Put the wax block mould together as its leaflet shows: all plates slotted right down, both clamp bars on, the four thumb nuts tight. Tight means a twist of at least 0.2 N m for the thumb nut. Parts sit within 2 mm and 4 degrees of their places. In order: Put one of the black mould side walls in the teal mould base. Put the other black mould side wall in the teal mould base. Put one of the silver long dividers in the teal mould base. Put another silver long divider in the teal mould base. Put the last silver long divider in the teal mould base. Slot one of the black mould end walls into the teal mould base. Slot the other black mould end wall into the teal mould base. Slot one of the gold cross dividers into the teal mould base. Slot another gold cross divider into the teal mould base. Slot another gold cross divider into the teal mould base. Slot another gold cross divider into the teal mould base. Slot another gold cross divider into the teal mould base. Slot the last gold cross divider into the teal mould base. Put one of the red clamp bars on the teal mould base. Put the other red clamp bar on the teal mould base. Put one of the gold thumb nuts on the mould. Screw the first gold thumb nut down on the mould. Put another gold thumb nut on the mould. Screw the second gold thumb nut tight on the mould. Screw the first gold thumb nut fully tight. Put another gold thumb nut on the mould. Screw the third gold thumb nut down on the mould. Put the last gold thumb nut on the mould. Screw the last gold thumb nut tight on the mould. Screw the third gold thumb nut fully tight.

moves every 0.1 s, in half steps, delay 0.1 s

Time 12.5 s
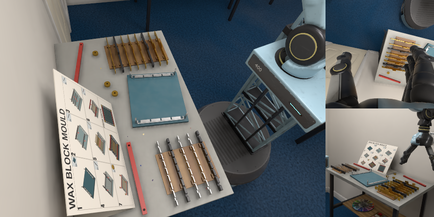C559 R502634500500600501546501411152t500408676i530590678m500590678r470590678e600518459

hold
R504502488500504500500t500503500i500497500m500497500r500497500
R511506471500508500500t500507500i500493500m500493500r500493500
R522512446500514500500t500510500i500490500m500490500r500490500
R528518423500520500500t500510499i500490499m500490499r500490499
R533522406497524499500t500509499i500490499m500490499r500490499
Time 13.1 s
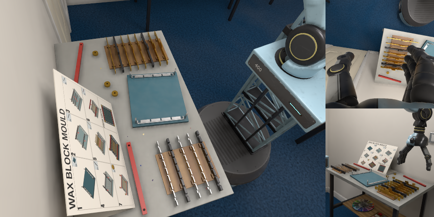C559 R505636492500600500539501408141t500416676i530581679m500581679r470581679e601516456

R537522398497528499500t500507500i500490500m500490500r500490500
R540522395497528499500t500507500i500490500m500490500r500490500
R539524393497528499500t500507500i500489500m500489500r500489500
R540524395497528499500t500507500i500489500m500489500r500489500
R540524395497528499500t500508499i500489500m500489500r500489500
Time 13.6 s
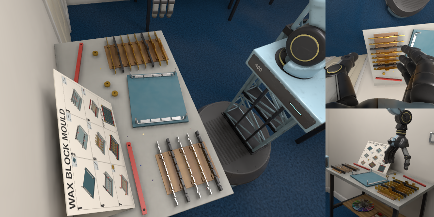C559 R515643464500600499514499401114t500428676i530564678m500564678r470564678e605506441

R539524393497528499500t500508499i500489500m500489500r500489500
R539524393497528499500t500509500i500489500m500489500r500489500
R538524396497528499500t500509500i500489500m500489500r500489500e512484460
R540524395496528499500t500510500i500489500m500489500r500489500
R540524395496528499500t500511500i500488500m500488500r500488500
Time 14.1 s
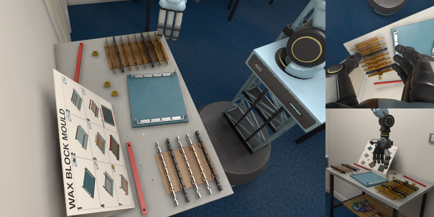C559 R525650436500600498487498401085t500439676i530548678m500548678r470548678e608500426

R538524394497528499500t500510500i500488500m500488500r500488500
R538524394498526501500t500510500i500488500m500488500r500488500
R540524395496526501500t500511500i500488500m500488500r500488500
R540524395496528501500t500511500i500489500m500489500r500489500
R538526396497528499500t500512500i500489500m500489500r500489500
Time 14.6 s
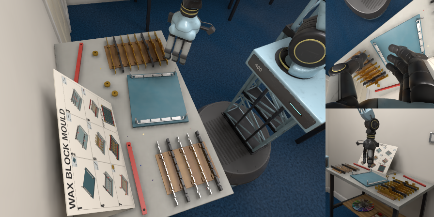C559 R536656407498600497461496408052t500454676i530530678m500530678r470530678e609497414

R539526398497528499500t500512500i500494500m500494500r500494500
R540524400498528501500t500512500i500495500m500495500r500495500
R536522403496526501500t500512500i500495500m500496500r500496500e490500470
R532520409496524501500t500512500i500496500m500496500r500496500e487502475
R530520416498522501500t500502499i500498499m500498499r500498499e484504478
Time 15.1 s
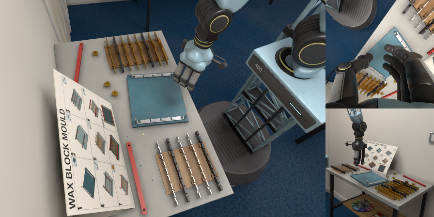C559 R545663380497600496439495421026t500471676i530519678m500520678r470520678e607496403

R532520415498522501500t500508497i500495498m500494498r500494498e478506480
R533522412498524501500t500503500i500499500m500499500r500499500e474508479
R531522413498524501500t500503501i500501501m500501501r500501501e471510476
R532520415498522501500t500502501e469512472
R532520415496522501500t500503499i500499500m500499500r500499500e469512466
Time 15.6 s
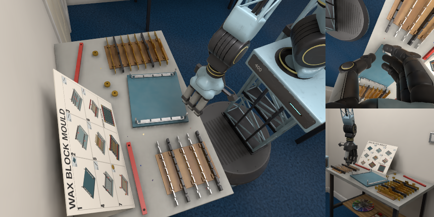C559 R554669357495600497424494436017t500477676i530517678m500517678r470517678e601498396

R530520416496524501500t500509496i500495498m500495498r500495498e467512460
R530520416498524501500t500501500i500499500m500499500r500499500e468516456
R532520415498522501500i500502501m500502501r500502501e469518453
R532520415498524501500t500497502m500503501r500503501e468520450
R531520417498524501500e468522450
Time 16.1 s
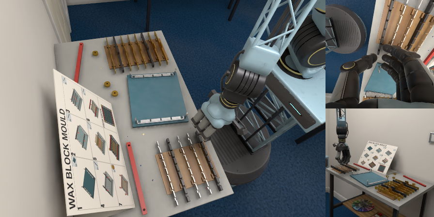C559 R562674334493600497412492453013t500481675i530517678m500517678r470517678e593502385

R528520423498522501500i500501500e474520448
R525518432498518501500e485518444
R518518454498512501500e492512452
R511516475499506503500e495510466
R503512490e497508480
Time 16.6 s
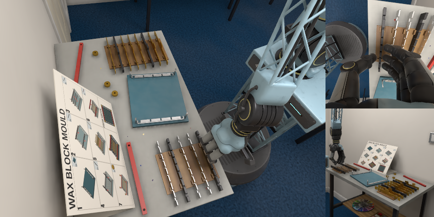C559 R568679317492600497406492468015t500480676i530518678m500518678r470518678e587507370

R501510497500502500500e498506488
R499506498e498504494
R499504498e499502496
Re499500498
hold
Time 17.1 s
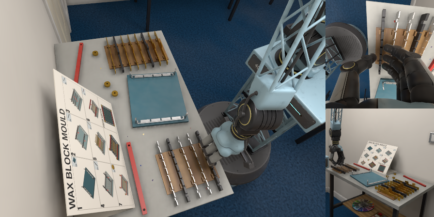C559 R568681316492600498405491469015t500480676i530518678m500518678r470518678e586508367

hold
R496512501
R492528501
R489536498
R491538499
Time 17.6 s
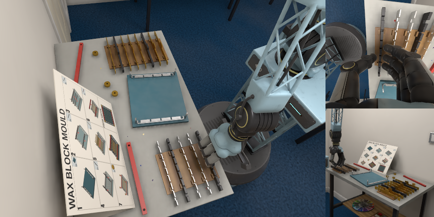C559 R567685316492600498405492469015t500480676i530518678m500518678r470518678e584510364

R494534500
R496532499
R497522499
R500514500
R500506500
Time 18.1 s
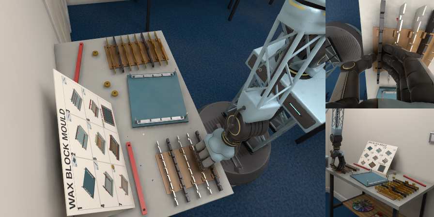C559 R566693315492600498405492469015t500480676i530518678m500518678r470518678e581515355

hold
R500500500
hold
hold
Rt500503500i500496500m500497500r500497500
Rt500504500i500495500m500495500r500495500
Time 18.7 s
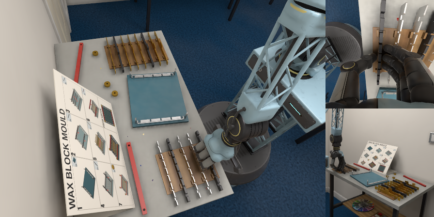C559 R566694315492600498405491469015t500480676i530518678m500518678r470518678e581516354

Rt500504500i500495500m500495500r500495500
Rt500499500i500494500m500495500r500495500
Ri500494500m500495500r500495500
Ri500499500m500495500r500495500
Rt500502499i500499499m500499499r500500499
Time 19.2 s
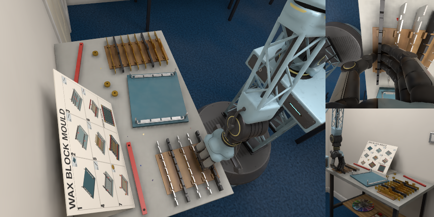C559 R566694315492600498405491469008t500480676i530511679m500511678r470511678e581516354

R501498502t500508497i500496498m500497498r500498498
R503484501t500515494i500492497m500494497r500494497
R501464502t500522491i500488495m500489496r500489496
R501440502t500520491i500487495m500488495r500488496
R497428510r500488495
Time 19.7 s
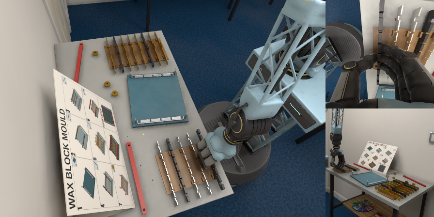C559 R566689315491600498405491469003t500484675i530510678m500510678r470510678e582514358

R485442537499502498500e516468583
R473466569499504498500e506478580
R463486589499504498500e501486571
R459496597500506500500e501490565
R460500600500506500500
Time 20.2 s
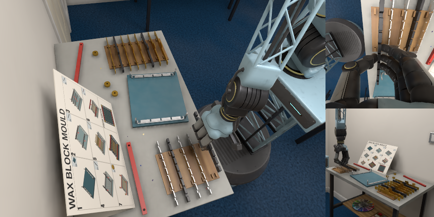C559 R560678331492600497404491472002t500484675i530510678m500510678r470510678e587506378

R459500601500506500500
R460498600500506500500
R460498600502506499500
R458500599502506499500
R458500599500506500500e499504566
